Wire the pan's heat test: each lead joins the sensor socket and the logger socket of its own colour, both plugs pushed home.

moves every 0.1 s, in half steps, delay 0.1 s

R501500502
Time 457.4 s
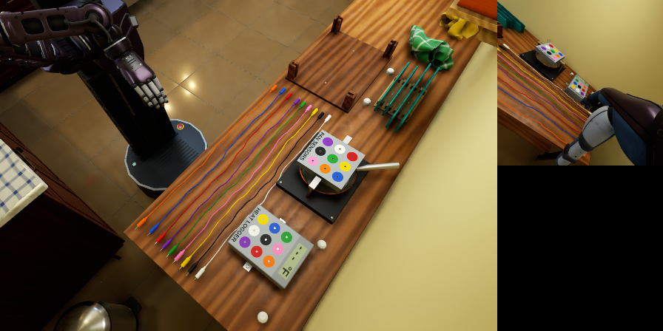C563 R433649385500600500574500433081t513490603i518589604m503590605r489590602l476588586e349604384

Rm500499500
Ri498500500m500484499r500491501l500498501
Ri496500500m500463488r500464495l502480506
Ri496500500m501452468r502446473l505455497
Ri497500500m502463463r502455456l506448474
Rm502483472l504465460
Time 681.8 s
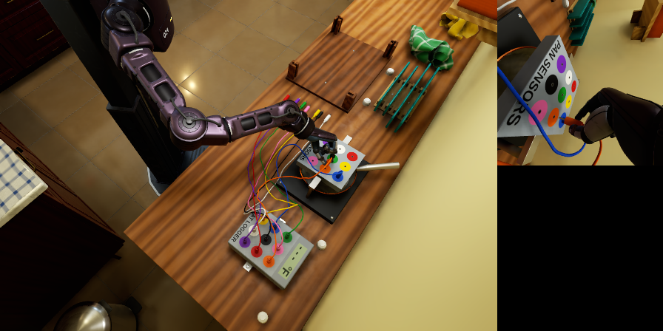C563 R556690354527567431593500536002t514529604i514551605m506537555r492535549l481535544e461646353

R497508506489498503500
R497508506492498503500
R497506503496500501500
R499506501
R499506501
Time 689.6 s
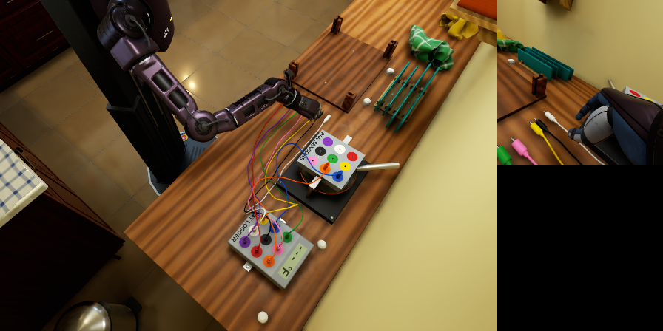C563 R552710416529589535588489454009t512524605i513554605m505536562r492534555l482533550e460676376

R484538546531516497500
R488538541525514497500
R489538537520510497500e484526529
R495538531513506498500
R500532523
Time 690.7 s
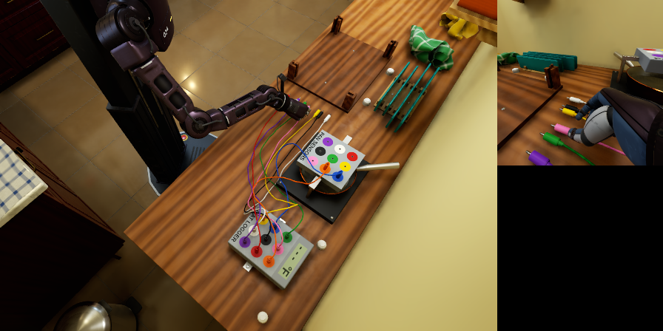C563 R549723429537577552582500442009t512524605i513554605m505536562r492534555l482533550e455685386

hold
R506508508
R512518517501502499500
R515522522
R516522521499504499500
R513524518
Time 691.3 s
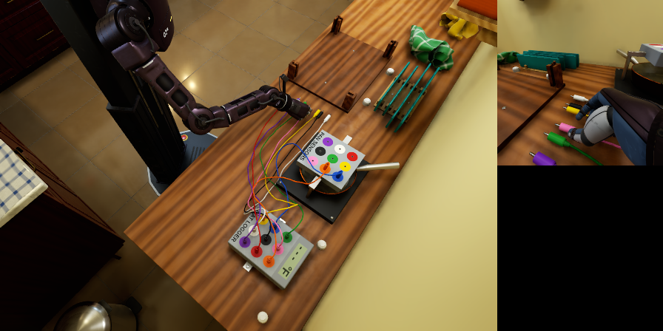C563 R553728433538576552581500441009t512524605i513554605m505536562r492534555l482533550e458686392

R507526513
R502522507
R500516503
R499510501
hold
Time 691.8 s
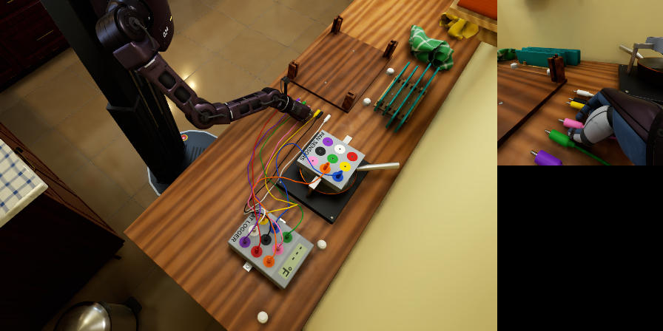C563 R554732434539576552580499441008t514524605i513554605m505536562r492534555l482533550e458686396

hold
R500504503t498506500i500495500
hold
Rt499506500i501495500
Rt499507500i501494500
Rt499505499i501496499
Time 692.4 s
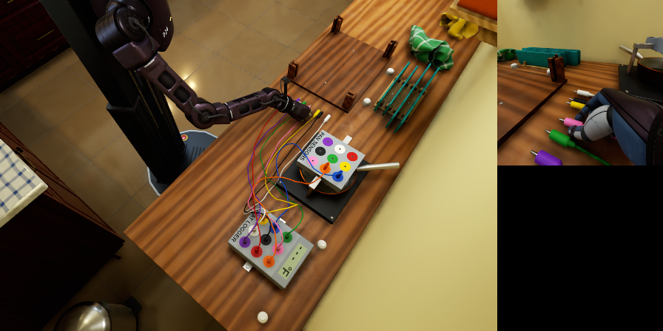C563 R554732434539576552580499441003t514528605i513551606m505536562r492534555l482533550e459686396

Rt499510497i501491497m500500498r500500499l500500499
Rt499514494i502487494m500500497r500500497l501500498
Rt499516494i502486495
Rt499517494i502485495m500500497l501500498
R499494501t499516494i502486495m500500497r500500498l501500498
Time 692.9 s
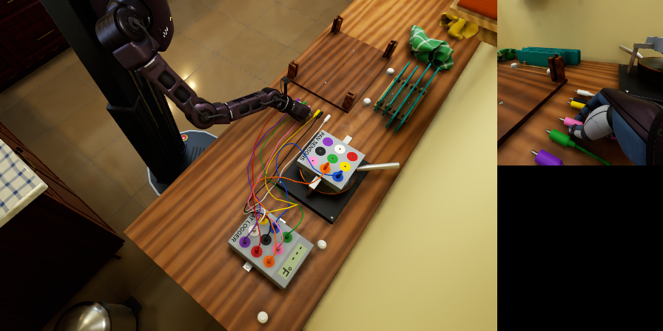C563 R554732434539576552580499441001t515529605i513549605m505537560r492534553l483533548e459686396

R499484501r500500498
R500470503t500514495i502487495m500500497r500500498l500500498
R499462501t501509497i502491497r500500498l500500498
R499472501t501507498i502492498m500500497r500500498
Rm500501499r500501499l500501499
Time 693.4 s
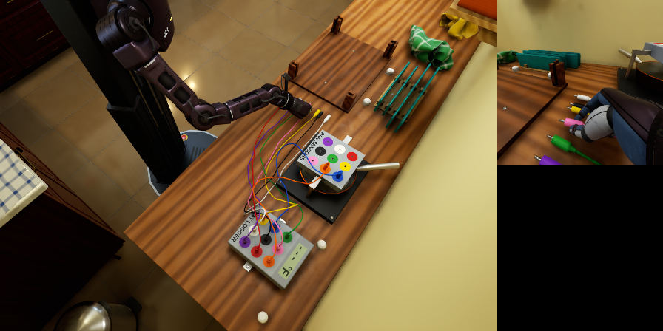C563 R554726434539577551580500440001t513530605i513550606m506537556r492534550l483533545e458686394

Ri501492497
hold
hold
hold
R497478492497498500500e505490477
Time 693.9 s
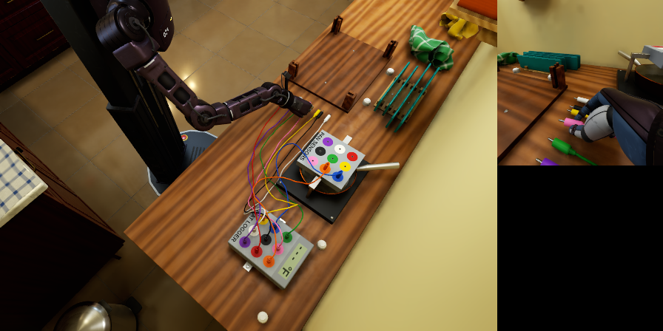C563 R554726434539577551580500440002t513529605i513550606m506538555r492534550l482534545e458686394

R497456483493496502500
R497446475484492502500t501509498i501491498r499501500
R495448476475488503500t501508498i501492498r499501499
R495446473469484503500
R492446470466484503500
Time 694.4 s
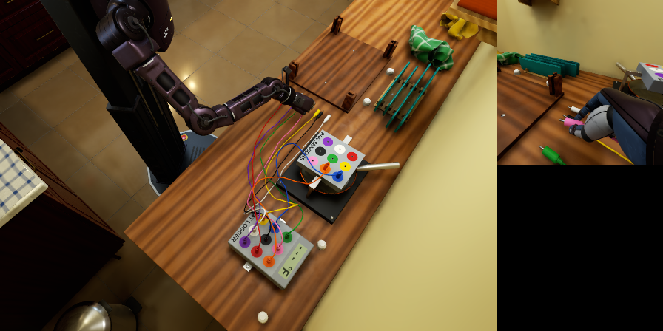C563 R553715428534584543584493447002t514529605i513550606m506538555r491535549l482534545e462680384

R491448466466484503500
R489450465466482506500
R488452463466482506500e515456459
R487454462466484503500e509458459
R485458458466484503500
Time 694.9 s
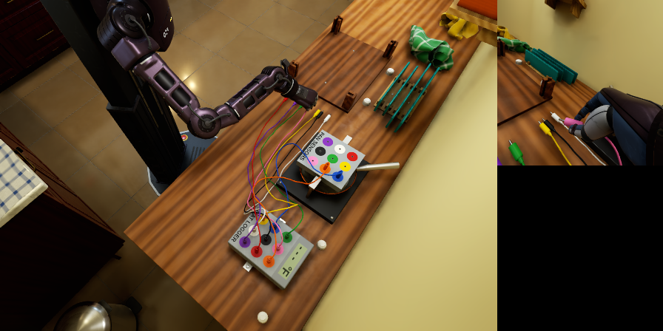C563 R550702418526595519592482465002t514529605i513550606m506538555r491535549l482534545e465669373

R484462456466484503500
R482464455466484503500
R482468455466484503500
R479472452465482505500
R479472452465482505500
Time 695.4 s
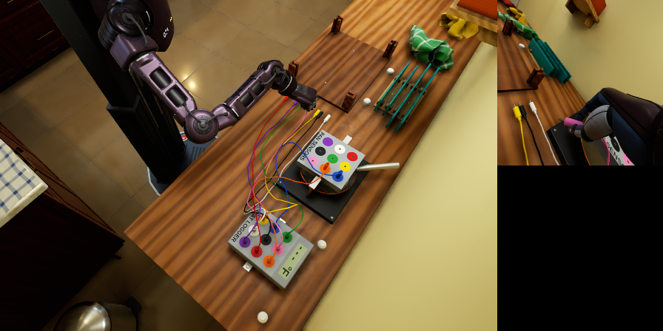C563 R546693405522597492596477485002t514529605i513550606m506538555r491535549l482534545e464661364

R479474449466484506500
R481478451468484505500
R482478449466484503500
R483480448466484503500e481466468
R488482444465484505500
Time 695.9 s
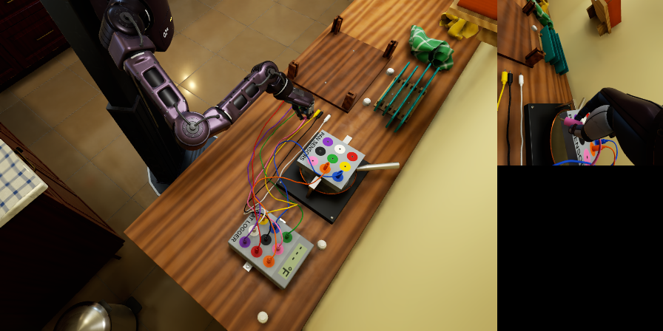C563 R541686390521591465598480507002t514529605i513550606m506538555r491535549l482534545e459653355

R492484445465484505500
R499488446466484503500
R506494445466484503500
R515502447468484505500
R522508452469484503500
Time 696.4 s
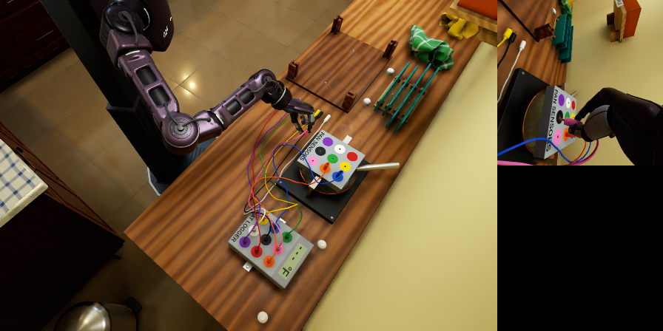C563 R541683373525577442596489527002t514529605i513550606m506538555r491535549l482534545e455647350

R523514456473486502500
R521520461479490502500
R515524470487494502500
R510526479
R504516490
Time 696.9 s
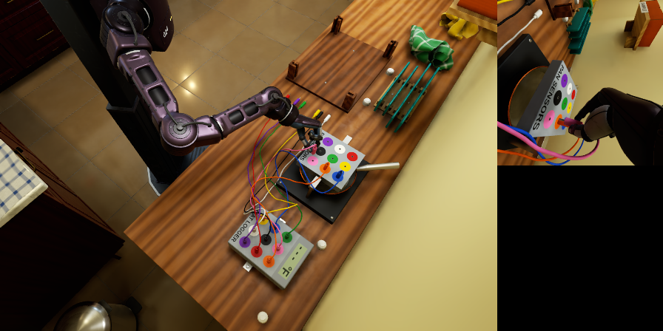C563 R546688362529566431593498537002t514529605i513550606m506538555r491535549l482534545e455648350

hold
hold
hold
hold
hold
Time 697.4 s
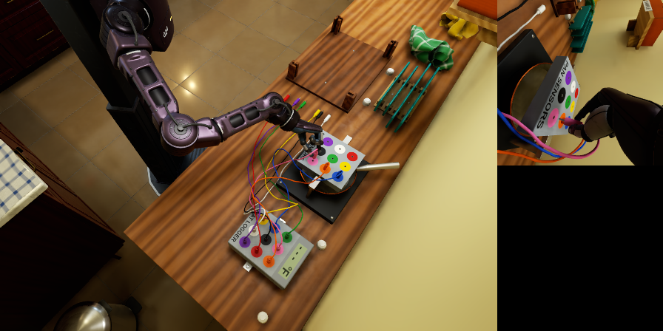C563 R547690361529566431593497537002t514529605i513550606m506538555r491535549l482534545e455648350

hold
R500502503497500503500
R500508503496500504500
R499508504
R497506503499500501500
R497506503
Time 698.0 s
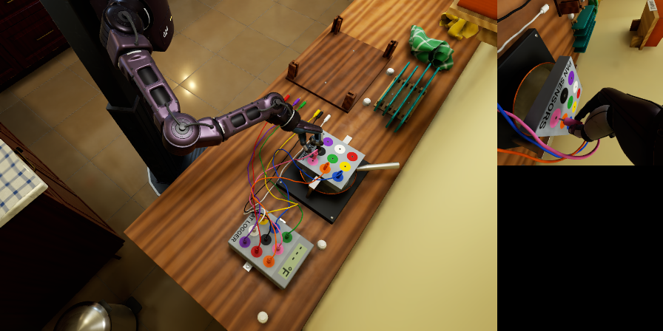C563 R547691361528566430593500537002t514529605i513550606m506538555r491535549l482534545e456649351

R499506501
R500506503
R500506503
R497506503
hold
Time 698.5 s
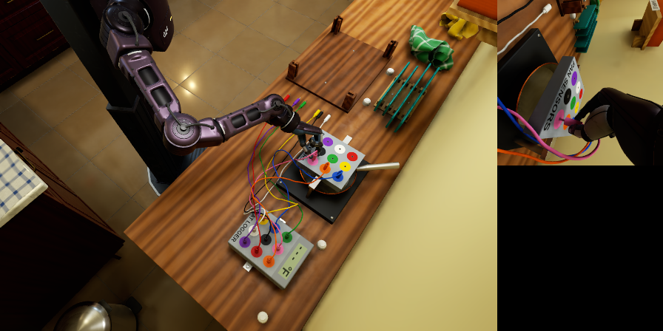C563 R547693361528566430593500537002t514529605i513550606m506538555r491535549l482534545e456650351

hold
hold
R499504501t501509497i502489496
R499508501t501511496i502487495l500501499
R500510503t501513496i502486495m500500499r500501499
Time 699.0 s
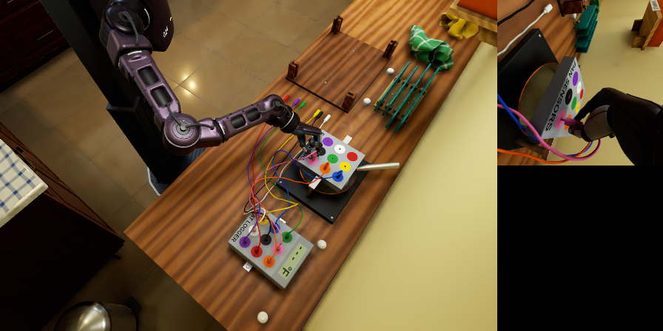C563 R547694361528565430593500537002t514529605i513550606m506538555r491535549l482534545e456650351

R500512503t502516495i503484494m500500498
R500510500t502518493i503482492r500501499l500500499
Rt503520492i504479491r500500499
R499508499t504522491i505477490
Rt504524489i505475488r500500499
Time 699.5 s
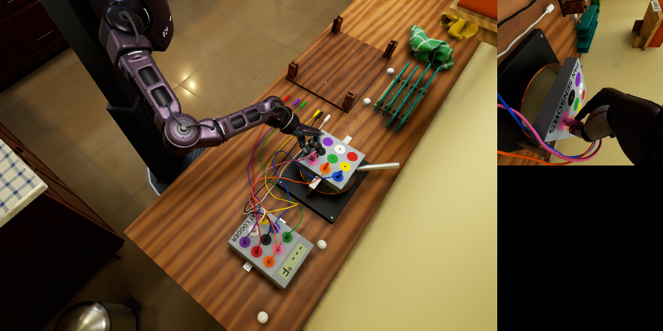C563 R547695361528565430593500537001t513530605i513549606m506538553r491536548l482535543e456651352

R499506501
hold
R500506500i505476488
hold
hold
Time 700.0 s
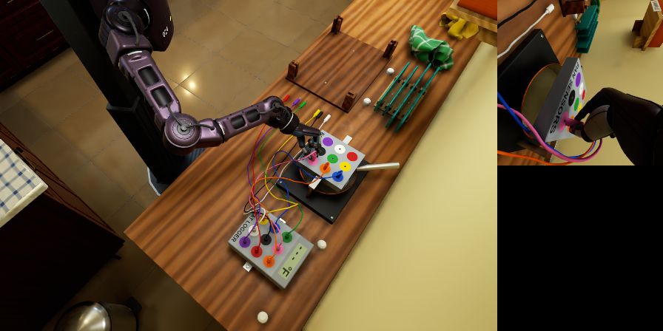C563 R547695362528565430593500537000t514531605i513549606m506538553r491536547l482535543e456651352

R500498500
R499494501t503518493i503481492
R500494500t501506498i501493498
Rt499499500i499501500
R497498503t498497500i495503500
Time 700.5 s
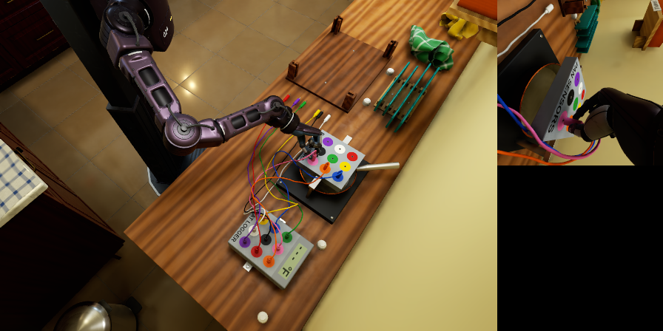C563 R547694361528566430593500537002t515530605i517550606m506538553r491536547l482535543e456651352

Rt499496500i498505500
Rt498492499i498508499m500498503r500500503l500500501
Rt499494500i499506499m500498504r500499503l501499505
Ri499503500m500499506r500498506l500499504
Rm500500505l500499502
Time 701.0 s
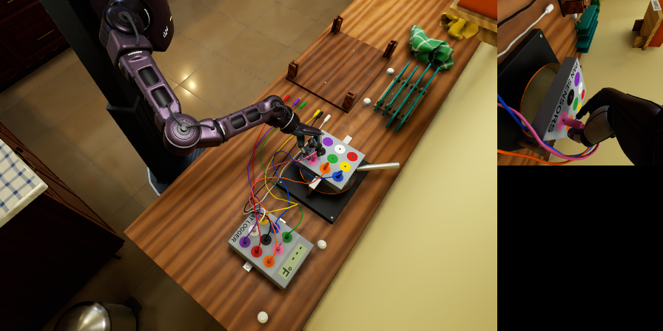C563 R547694361528566430593500537012t513522604i512558605m506536556r492535550l482534546e456650352

Ri500499500m500501505r500500503l500500501
R500498500r500500502l500500501
R501494487499500499500r500500502
R501492476l500500501e496486490
R499492469499500499500l501500501
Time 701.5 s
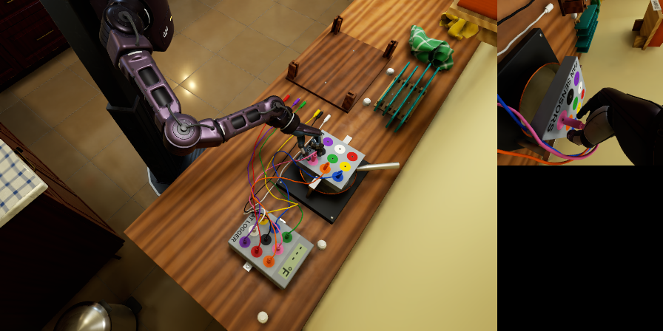C563 R547694359528565430593500537013t513521605i513557605m506537562r492534554l481534548e456649351

R497496472499500499500r500500501l501499502
R495504482m499500501l500500501
R497512492l500500501
R497516497l500500501
R499520501
